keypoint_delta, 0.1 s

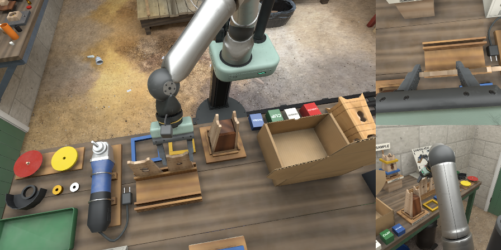R -59 548 192, 8 84 -53, -99 0 -15, 68. Base. Camera 712, -5 87 48, 100 5 0

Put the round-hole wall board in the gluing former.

R503478501486500497513500501 B500500500
